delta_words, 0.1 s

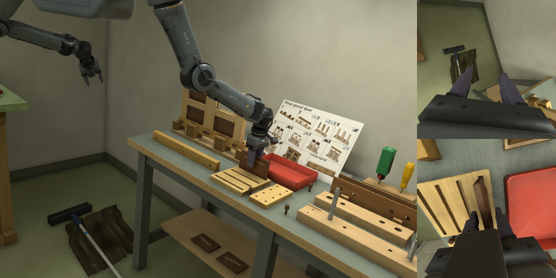R 260 581 1363, 0 100 0, 71 0 71, 38. L -532 414 1794, 6 79 61, 91 -30 29, 58. Base. Camera 1452, 4 34 94, 99 -12 0

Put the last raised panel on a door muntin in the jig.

R right 0 tipaway 0 close 38 L right 0
